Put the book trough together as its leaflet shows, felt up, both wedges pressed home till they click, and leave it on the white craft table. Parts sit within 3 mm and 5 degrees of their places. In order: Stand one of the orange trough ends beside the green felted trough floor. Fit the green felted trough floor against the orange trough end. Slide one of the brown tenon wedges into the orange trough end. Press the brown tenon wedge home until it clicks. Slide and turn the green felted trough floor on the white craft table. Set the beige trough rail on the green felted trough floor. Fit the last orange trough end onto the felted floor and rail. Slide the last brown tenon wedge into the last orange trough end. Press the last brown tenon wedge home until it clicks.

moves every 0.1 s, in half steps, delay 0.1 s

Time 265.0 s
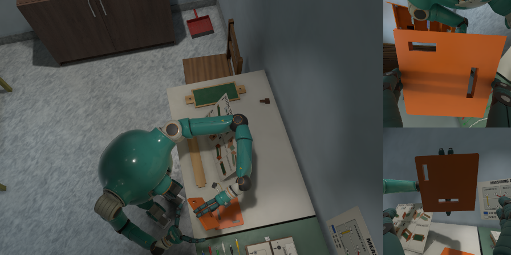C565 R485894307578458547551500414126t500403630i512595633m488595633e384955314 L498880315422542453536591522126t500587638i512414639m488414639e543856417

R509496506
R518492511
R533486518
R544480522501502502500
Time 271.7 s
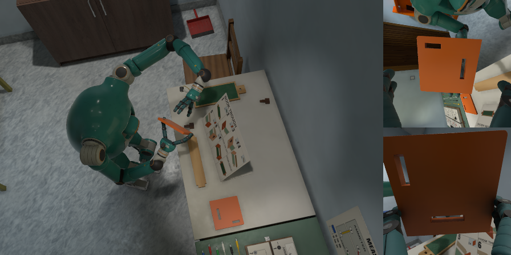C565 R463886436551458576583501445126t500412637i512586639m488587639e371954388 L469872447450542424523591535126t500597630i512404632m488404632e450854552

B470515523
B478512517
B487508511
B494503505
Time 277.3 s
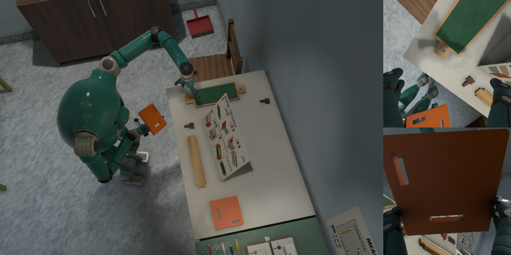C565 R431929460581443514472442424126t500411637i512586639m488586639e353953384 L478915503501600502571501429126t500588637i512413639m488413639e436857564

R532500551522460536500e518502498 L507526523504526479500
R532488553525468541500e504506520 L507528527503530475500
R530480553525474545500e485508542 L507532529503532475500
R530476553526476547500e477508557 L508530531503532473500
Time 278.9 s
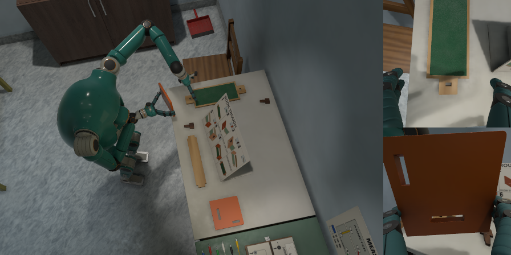C565 R447922488590501544544493411126t500412637i512586639m488586639e362954403 L486934518536593496517490402126t500588637i512413639m488413639e422862580

L539532491504500532500
L543538491506500536500
L543536491506500534500
L535528492505500528500
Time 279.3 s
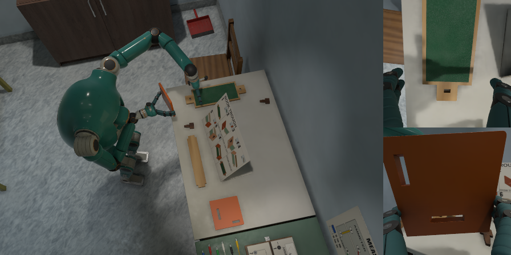C565 R447922488590501544544494411126t500412637i512586639m488586639e362954403 L494942517512599499518497402126t500588637i512413639m488413639e433867570

L524520495504500520500
L510510499
hold
L500500502
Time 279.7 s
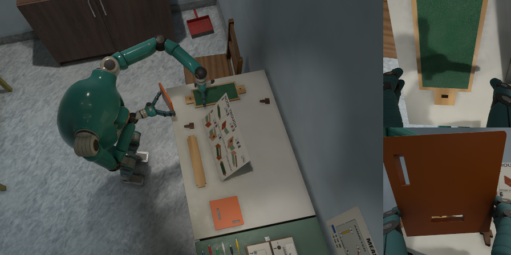C565 R447922488590501544544494411126t500412637i512586639m488586639e362954403 L498945516500600501518501402126t500588637i512413639m488413639e440872559

L500500502500500500500
hold
L500500500
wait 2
L498514500e500498500
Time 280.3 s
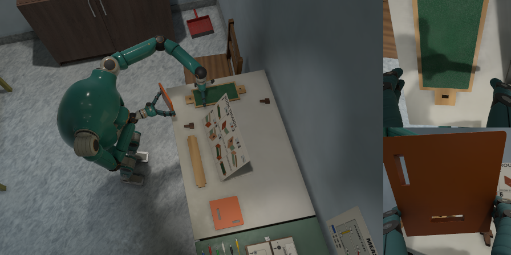C565 R447922488590501544544494411126t500412637i512586639m488586639e362954403 L498945516500600501518501402126t500588637i512413639m488413639e440872560

L496530500
L496540500500498498500
L498542500
L498536500
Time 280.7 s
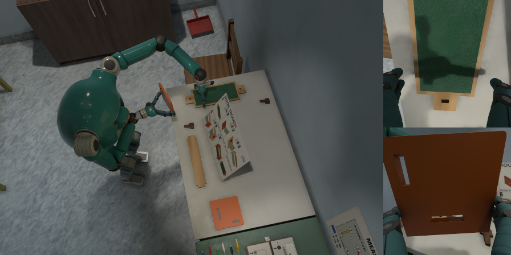C565 R447922488590501544544493411126t500412637i512586639m488586639e362955403 L498952516501600501519501402126t500588637i512413639m488413639e440874559

L500524500
L500512500
Rt500527511m500481508
hold
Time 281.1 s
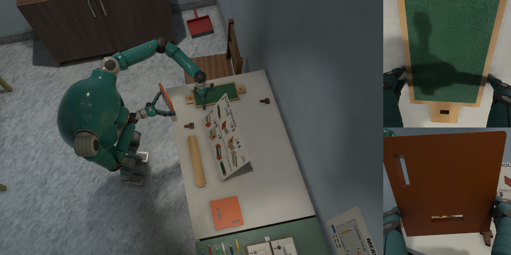C565 R447922488590501544544494411126t500412637i512586639m488586639e362954403 L498957516501600501519501402126t500588637i512413639m488413639e440876559

Lt500495504i500506504m500506504
Lt500487508i500514508m500514508
Lt500486507i500514507m500514507
Lt500486505i500514504m500514504
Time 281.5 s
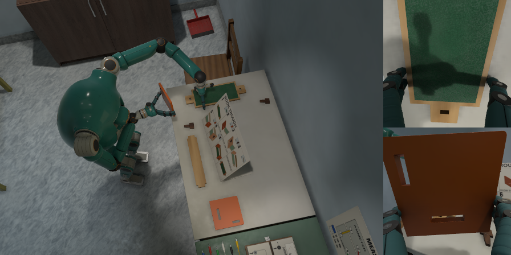C565 R447922488590501544544494411126t500412637i512586639m488586639e362954403 L498956516501600501519501402126t500580643i512422644m488421644e440876559

Li500501500m500501500
Lt500498501i500503502m500503502
Lt500488505i500511505m500511505
Lt500479507i500521507m500521507
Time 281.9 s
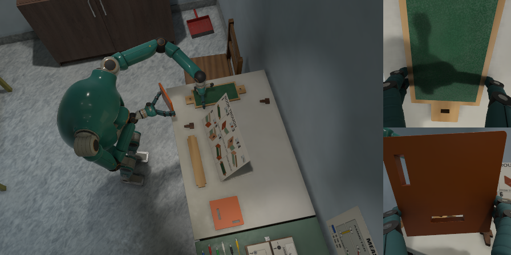C565 R447922488590501544544494411126t500412637i512586639m488586639e362954403 L498956516501600501519501402126t500578643i512423645m488423645e440876559

Lt500475507i500522506m500522506
Lt500472508i500523507m500523507
Lt500470508i500525506m500525506
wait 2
L500504500
L500498500498500504500
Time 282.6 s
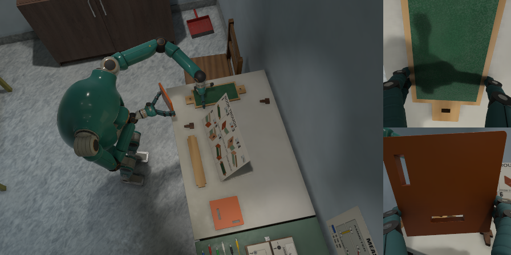C565 R447922488590501544544494411126t500412637i512586639m488586639e362955403 L498955516501600501519501402126t500578644i512426646m488426646e440876559

L502486500499500506500
L504470498499500510500i500523506m500522506
R500500502 L506456497498498514500
R502502502502498502500 L504452498498494516500
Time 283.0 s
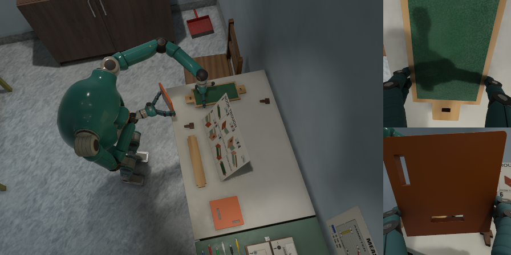C565 R447922488590501544544493411126t500412637i512586639m488586639e362955404 L498950516494600499520501402126t500579644i512426646m488426646e442874557

R511510505502496504500 L497460490497486512500
R519516508503496506500 L490472483497476510500
R525524511505496505500 L486486480499472506500
R532528514506496503500 L484494480500472502500
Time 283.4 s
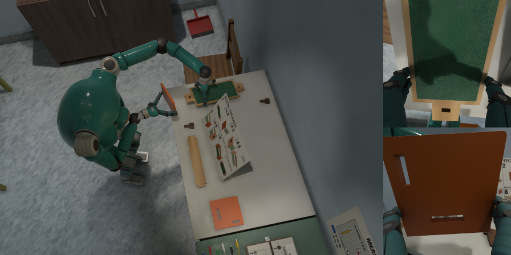C565 R450925489589503546547497412126t500412637i512587639m488586639e364954403 L497944513486599496532501405126t500578644i512426646m488426646e443873555

R538532518506498499500 L488498485502478500500
R540532517505498493500 L493500493502488500500
R540534517505500491500
R540530517505500491500
